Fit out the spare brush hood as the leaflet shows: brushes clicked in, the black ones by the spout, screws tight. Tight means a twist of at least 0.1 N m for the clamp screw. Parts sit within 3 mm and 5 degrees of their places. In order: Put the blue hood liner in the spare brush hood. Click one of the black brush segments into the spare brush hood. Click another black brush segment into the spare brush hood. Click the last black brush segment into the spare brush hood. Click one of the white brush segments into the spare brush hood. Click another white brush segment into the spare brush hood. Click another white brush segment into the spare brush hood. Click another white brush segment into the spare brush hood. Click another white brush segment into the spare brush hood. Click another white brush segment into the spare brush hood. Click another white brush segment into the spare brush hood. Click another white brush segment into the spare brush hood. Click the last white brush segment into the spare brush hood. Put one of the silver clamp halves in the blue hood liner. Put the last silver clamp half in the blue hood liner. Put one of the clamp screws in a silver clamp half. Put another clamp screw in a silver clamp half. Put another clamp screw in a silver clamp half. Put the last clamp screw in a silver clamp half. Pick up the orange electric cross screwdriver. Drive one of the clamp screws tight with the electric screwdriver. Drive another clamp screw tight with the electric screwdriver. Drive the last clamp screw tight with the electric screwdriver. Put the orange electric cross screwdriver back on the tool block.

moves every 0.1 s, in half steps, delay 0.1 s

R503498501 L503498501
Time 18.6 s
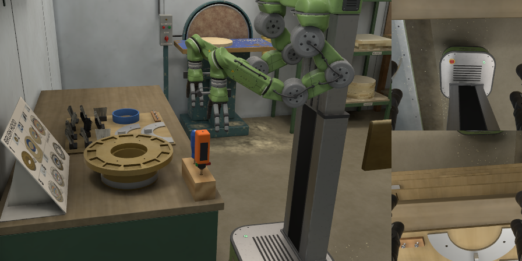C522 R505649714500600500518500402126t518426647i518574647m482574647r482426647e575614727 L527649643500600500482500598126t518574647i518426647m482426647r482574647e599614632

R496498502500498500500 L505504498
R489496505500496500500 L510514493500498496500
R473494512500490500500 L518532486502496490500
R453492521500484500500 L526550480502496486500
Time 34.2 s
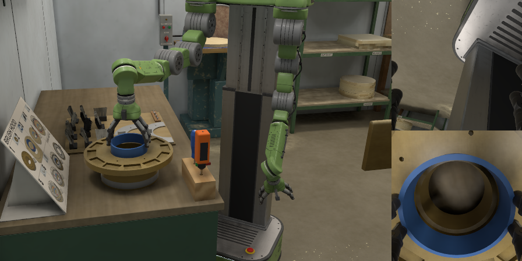C522 R446650594500600506600500492120t518432648i518568648m482567648r482433648e479593660 L602757681523585548403523506126t518574647i518426647m482426647r482574647e604644698

R501502502496500500500
R502502504492500501500
R502502505492500501500
R502504505492500501500
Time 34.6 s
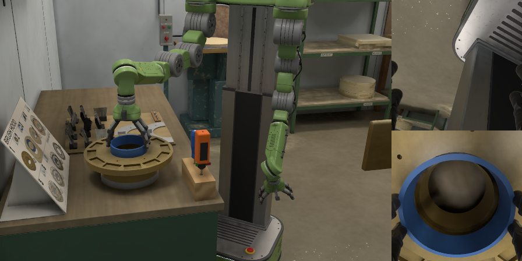C522 R446651594500600503600501492120t518432648i518568648m482567648r482433648e479595661 L602757681523585548403523506126t518574647i518426647m482426647r482574647e604644698

R502508505
R502512504497500499500
R502516504
R502514504
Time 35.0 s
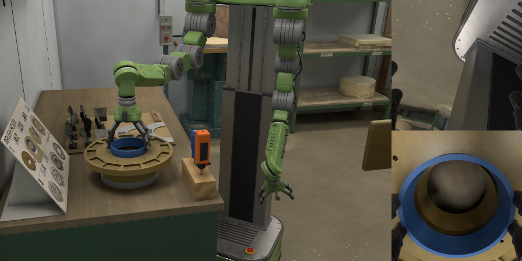C522 R446653594500600499600500492120t518432648i518568648m482567648r482432648e479599664 L602757681523585548403523506126t518574647i518426647m482426647r482574647e604644698

R502508504
hold
hold
hold
R501500502t500508502i500487503m500487503r500513503
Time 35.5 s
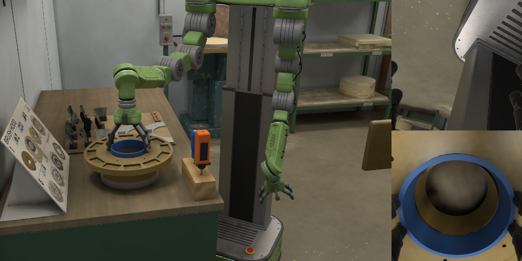C522 R446655594500600499600500492120t518432648i518568648m482567648r482432648e479601664 L602757681523585548403523506126t518574647i518426647m482426647r482574647e604644698

Rt501500500i500500501m500500501r500500501
Rt500499500i500501500m500501500r500499500
Rt500499500i500501500m500501500r500499500
Rt499498500i500501500m500501500r500499500
hold
Rt500498501
hold
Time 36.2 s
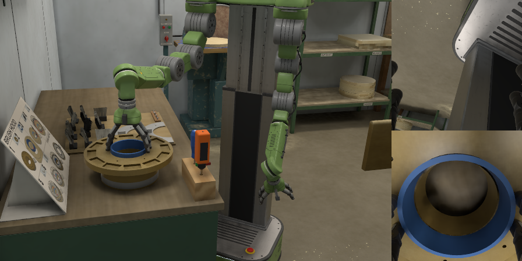C522 R446655594500600500600500492126t518428647i518571647m482571648r482429647e479600664 L602757681523585548403523506126t518574647i518426647m482426647r482574647e604644698

hold
Rt500501500
R502490504
R503480503
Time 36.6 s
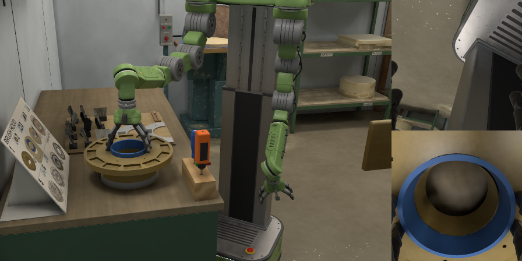C522 R446655594500600499600500492126t519428648i518571648m482571648r482429648e479600664 L602757681523585548403523506126t518574647i518426647m482426647r482574647e604644698

R503472501
R501468502t500498499i500501500m500501500r500499500
R501474502i500502499m500502499r500498499
Ri500502499m500503499r500498499
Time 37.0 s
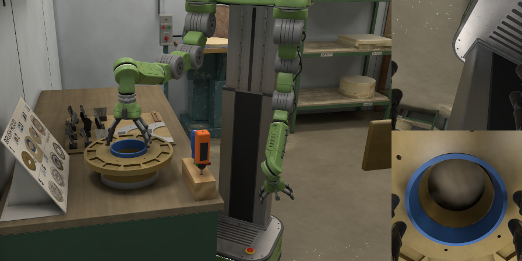C522 R446650594500600499600500492126t518427647i518571647m482571648r482428647e479598664 L602757681523585548403523506126t518574647i518426647m482426647r482574647e604644698

R501496502i500502499r500498499
hold
hold
R497492508499496503500t500505500i500494500m500495500r500506500
R492484517500492504500t500511500i500489500m500489500r500511500
